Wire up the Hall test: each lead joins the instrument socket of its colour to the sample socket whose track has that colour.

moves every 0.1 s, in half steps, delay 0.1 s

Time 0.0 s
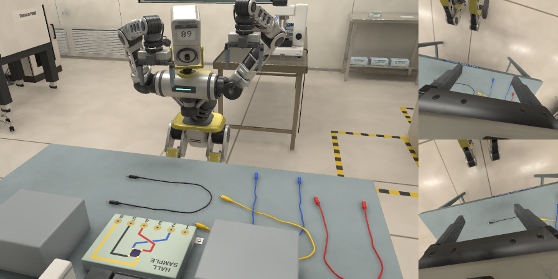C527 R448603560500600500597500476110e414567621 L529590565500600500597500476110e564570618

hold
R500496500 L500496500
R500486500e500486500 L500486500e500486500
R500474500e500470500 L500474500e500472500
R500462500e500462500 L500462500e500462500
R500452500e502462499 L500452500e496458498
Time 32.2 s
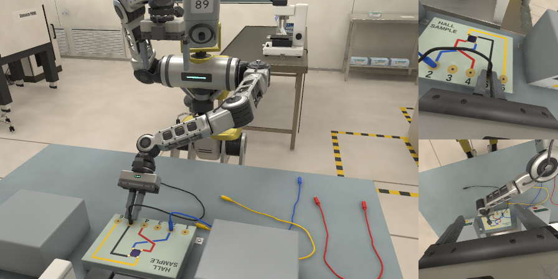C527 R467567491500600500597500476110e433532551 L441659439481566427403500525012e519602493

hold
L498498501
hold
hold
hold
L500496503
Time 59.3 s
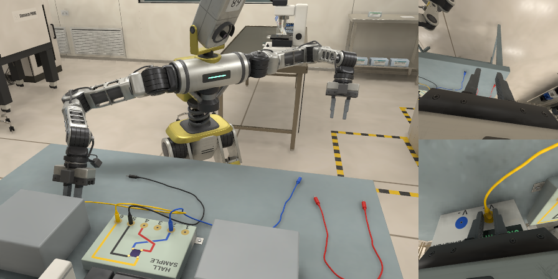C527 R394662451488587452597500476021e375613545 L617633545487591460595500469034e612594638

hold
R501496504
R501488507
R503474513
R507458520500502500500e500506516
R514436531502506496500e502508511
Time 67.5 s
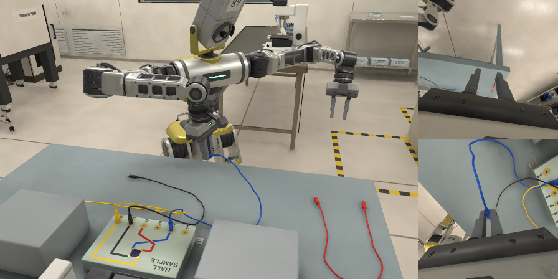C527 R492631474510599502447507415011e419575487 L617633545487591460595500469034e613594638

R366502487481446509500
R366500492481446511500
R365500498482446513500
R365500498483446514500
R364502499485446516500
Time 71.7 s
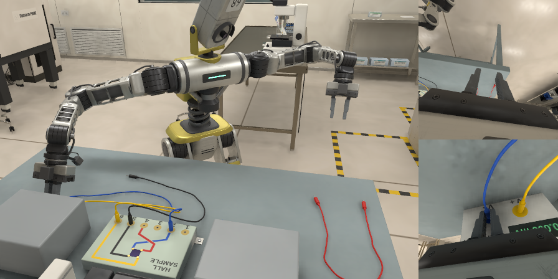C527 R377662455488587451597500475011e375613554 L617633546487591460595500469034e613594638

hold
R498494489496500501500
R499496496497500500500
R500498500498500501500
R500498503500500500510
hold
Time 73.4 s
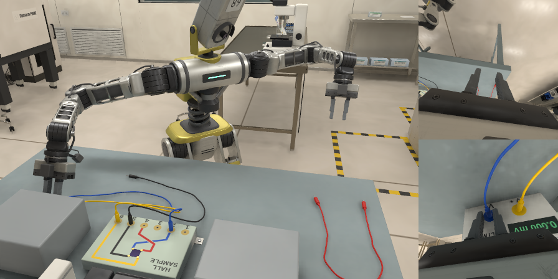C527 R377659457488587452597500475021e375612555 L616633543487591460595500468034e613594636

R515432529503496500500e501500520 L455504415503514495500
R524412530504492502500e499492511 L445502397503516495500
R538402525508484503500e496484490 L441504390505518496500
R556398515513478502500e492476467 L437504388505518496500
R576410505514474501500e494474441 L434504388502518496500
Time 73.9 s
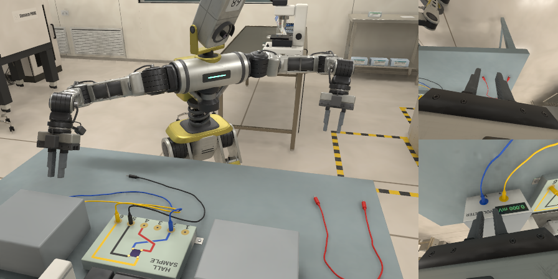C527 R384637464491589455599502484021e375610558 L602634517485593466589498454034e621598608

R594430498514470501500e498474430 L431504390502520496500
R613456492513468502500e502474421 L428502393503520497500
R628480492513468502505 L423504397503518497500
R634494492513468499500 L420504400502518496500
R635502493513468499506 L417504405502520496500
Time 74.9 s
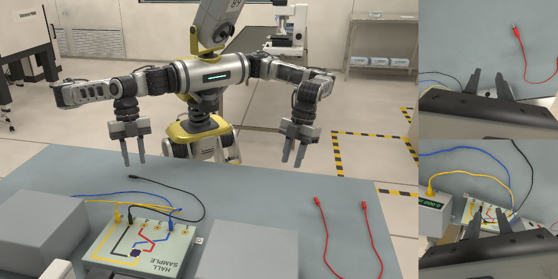C527 R445630462509596475591502540033e382595517 L554637471480596479566498425034e597598547

R518520500502494499500 L376504529502520499500
R507508499502498499500 L378504543502520499500
R502502499 L386504549503518500500
L406504545503516500500e463522479
L431504536503512500500e449580481
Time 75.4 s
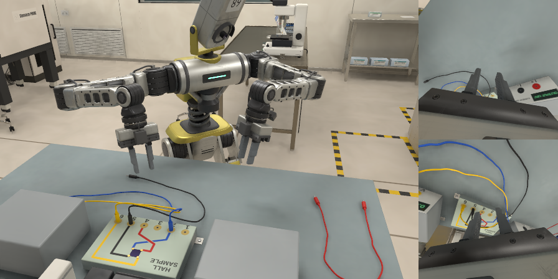C527 R449634461511597477589500545033e384595513 L522638481478596485551498414034e586598539

L443504532501510502500e437606486
L445504532501508502500e431592491
L440502534502510499500e428570494
L440502534502510499500e429552495
L457502524e453530498
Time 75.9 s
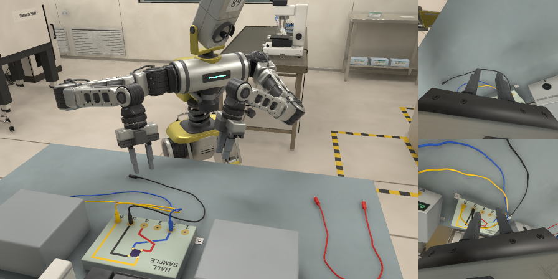C527 R449634461511597477590500545033e384595513 L505638491477597489542500409034e569620535

L476500513500504500500e476514500
L491500505
hold
hold
B500500499
B500500493
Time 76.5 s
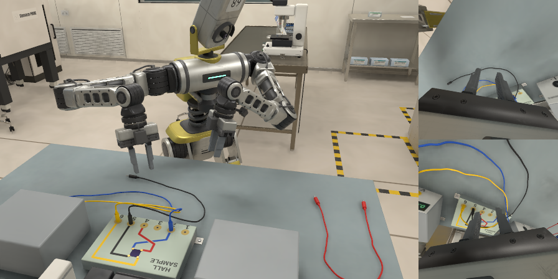C527 R449634461512597477590500545033e384595513 L500639493476597489540500408034e562624535

B500500482
B500500469
R497500500 L497500500 B500500457
B500500448
R498500501 B500500440
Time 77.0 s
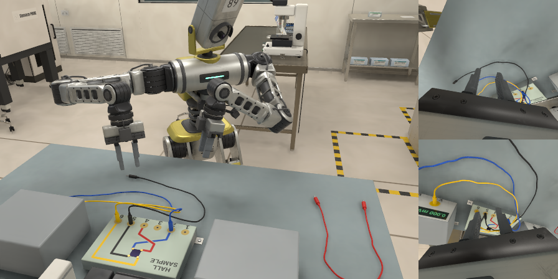C527 R436634467509597476594500534033e378595523 L489639493475597492530500405034e557624529

R498500501 B500500433
B500500428
B500500425
B500500424
B500500426
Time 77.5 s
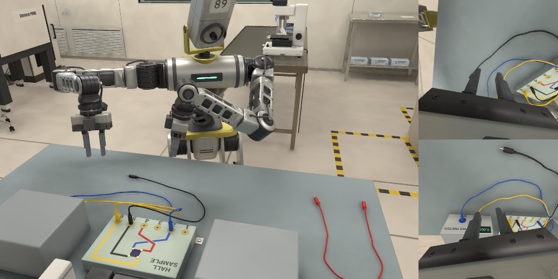C527 R405634487502597474600500508033e365595555 L464639497474597499503500400034e539624514

B500500430
L500500500 B500500435
B500500443
B500500452
B500500462
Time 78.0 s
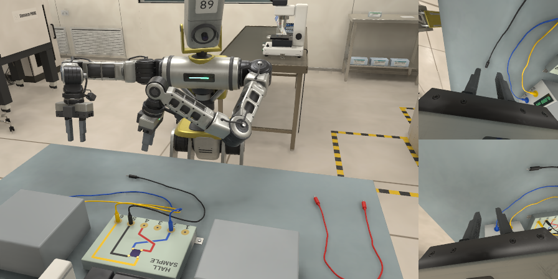C527 R382634511496597475599500483033e361595590 L442639507475597505478500402034e518624504

R502500499 B500500473
L502500499 B500500485
R503500497
hold
L502500499
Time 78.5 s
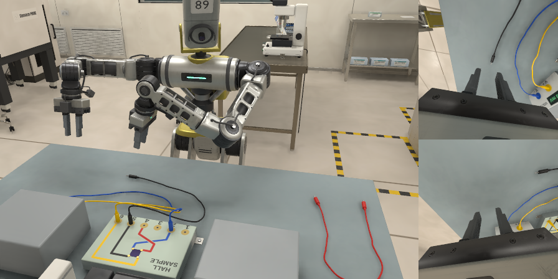C527 R377634519494597475597500476033e361595601 L436639510475597507471500404034e511624502

hold
hold
L499506498
L496518495e509498495
L492538491e515498492
L488556489e513512499
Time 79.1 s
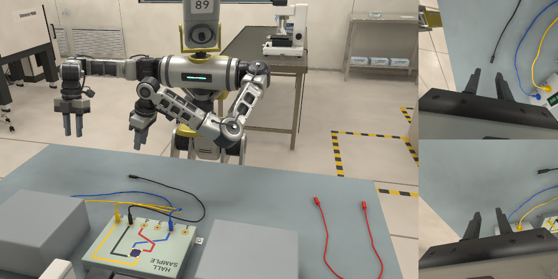C527 R378634519494597475597500476033e361595601 L436640510475597507471500404034e512624502

L484572490
L481578493
L482568497
L486550502
L491530502
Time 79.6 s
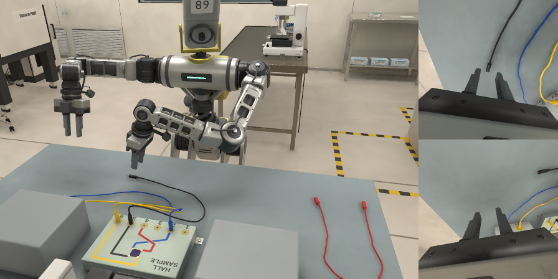C527 R378634519494597475597500476033e361595601 L432659508475597507471500404034e513630504

L496516501
hold
hold
L500500500
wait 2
L494508500500500500497
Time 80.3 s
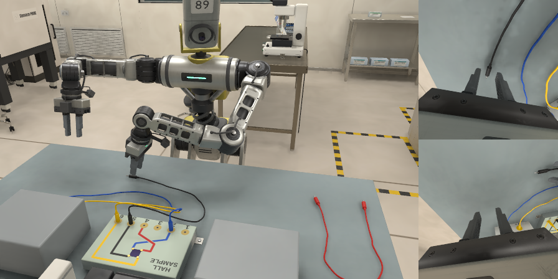C527 R378634519494597475597500476033e361595601 L431663508475597507471500404034e513632505

L490518501500500500492
L486526505
L486532505
L490526504
L496516501
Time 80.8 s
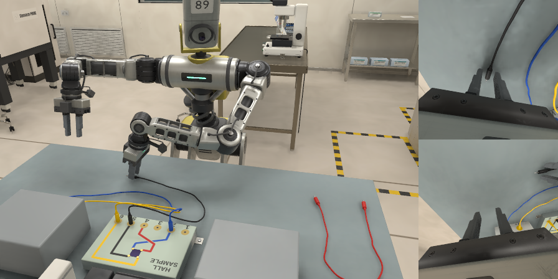C527 R377634519494597475597500476033e361595601 L427670509475597507471500404026e511633507

hold
L500502500
L500502500500500500474
hold
hold
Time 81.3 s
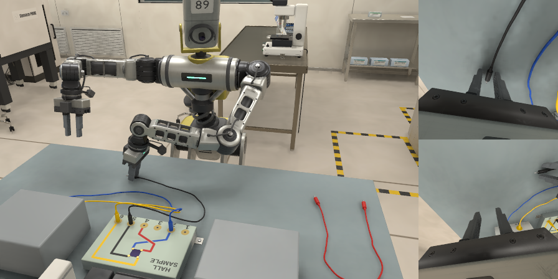C527 R378634519494597475597500476033e361595601 L427671509475597507471500404012e511634507

hold
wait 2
L499496498
L499486498
L500466500500504500500
L503450500497512500500
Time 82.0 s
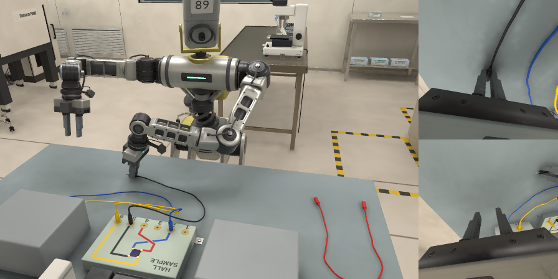C527 R377634519494597475597500476033e361595601 L427669509475597507471500404011e511633507

L510440499490528501500
L520440499486544502500
L543456494482562500500
L566474493476578500500
L581490493473586500500
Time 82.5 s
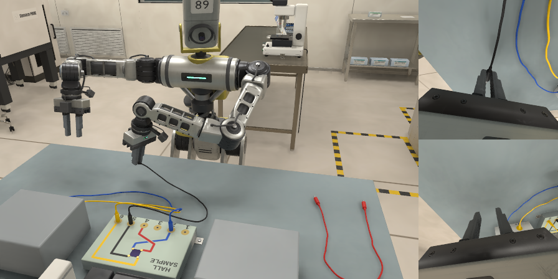C527 R377634519494597475597500476033e361595601 L434655508477597504435488425011e513625501

L591500492475590498500
L597502490476590497500
L599504488475590495500
L599504485476590494500
L598502481476590491500
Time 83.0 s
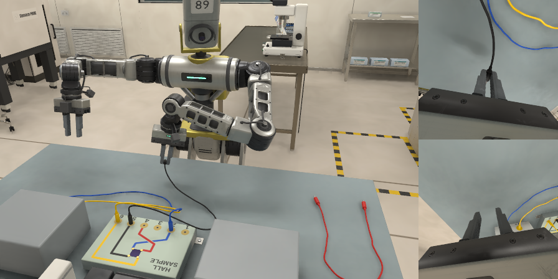C527 R378634519494597475597500476033e361595601 L460654505480598498402480504011e537622494

L595502475476592491500
L593504472476592491500
L590504466478592490500
L585504460479592489500
L576502447479590489500
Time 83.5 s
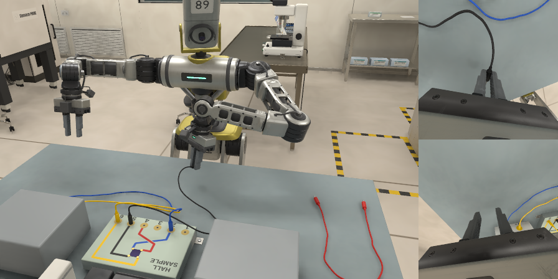C527 R378634519494597475597500476033e361595601 L486655497484598492441497581011e563616494

L568502435480590486500
L563504426481592485500
L558502420481592485500
L554502416481592485500
L550502414481592482500
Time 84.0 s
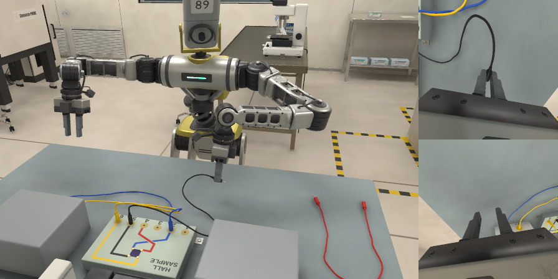C527 R378634519494597475597500476033e361595601 L504656478487598486523517596011e580609500

L546502412483592480500
L543502412483592480500
L541502411483592480500
L539504410483592478500
L530506413485588476500
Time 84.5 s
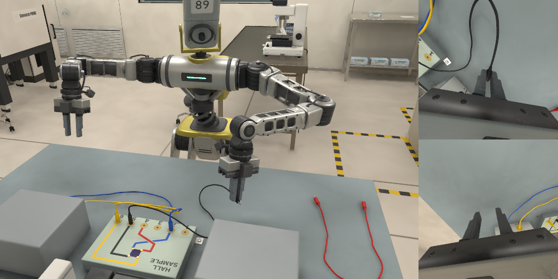C527 R378634519494597475597500476033e361595601 L516657453490598480590517540011e584606502

L523508416486582478500
L511512424489566481500
L499518429492548485500
L490518440495530491500
L488518452497514497500
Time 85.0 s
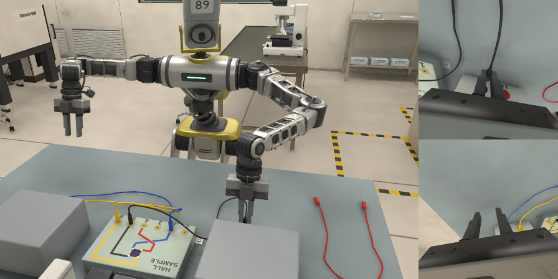C527 R378634519494597475597500476033e361595601 L520660431494597476598501479011e576605497

L491512471499504498500
L494506484
hold
L499500498
hold
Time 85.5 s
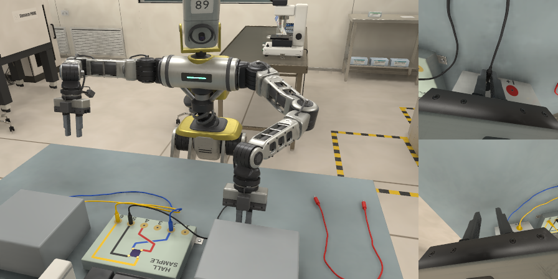C527 R378634519494597475597500476033e361595601 L518662425494597475597500476011e569606494

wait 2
L500500497
L500500494
L499498490
L498498489
L497500487
L497500487
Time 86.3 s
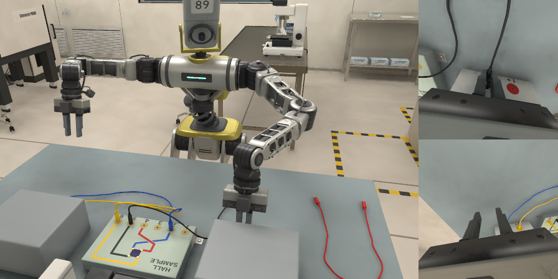C527 R378634519494597475597500476033e361595601 L518662424494597475597500476011e567606493

hold
hold
L499500496
hold
L499500496
L496498490496500501500
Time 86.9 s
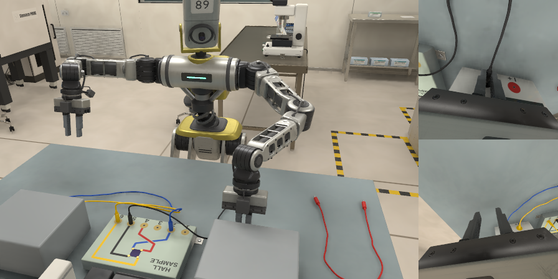C527 R378634519494597475597500476033e361595601 L518662422494597475597500476011e565606493

L495496483494500502500
L494496478494500502500
L493496474
L495494476491500502500
hold
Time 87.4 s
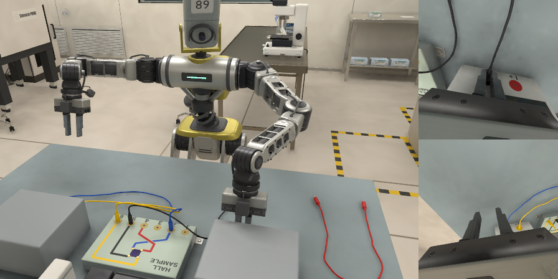C527 R378634519494597475597500476033e361595601 L517662420494597475597500476011e563606492

L498496489496500501500
L499498496497500500500
L499500498498500501500
L498500501500500500510
hold
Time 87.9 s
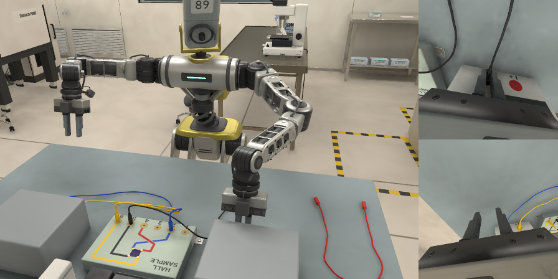C527 R378634519494597475597500476033e361595601 L517662420494597475597500476011e563606492

L498500501
L501500502
hold
hold
hold
L501496502
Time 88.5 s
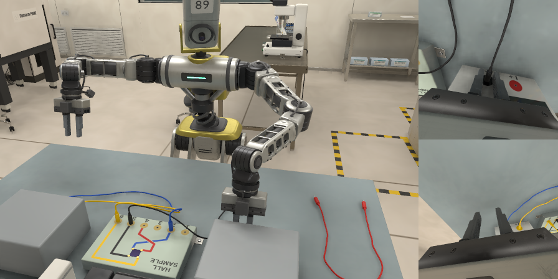C527 R378634519494597475597500476033e361595601 L517662421494597475597500476021e564606492

L503488503
L502470506
L503452513501498502500
L507434523505490503500
L513422533507478505500
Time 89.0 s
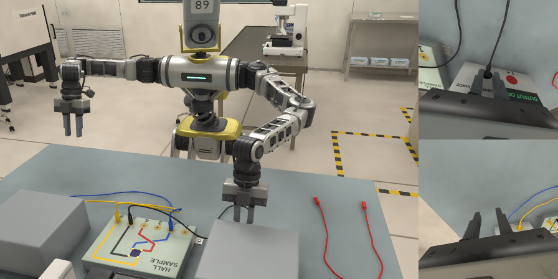C527 R377634519494597475597500476033e361595601 L518654423494597476597501477021e566603493

L518416542512458508500
L527416549518440511500
L535420552522424513500
L542430557525414510500
L548444561527410506500
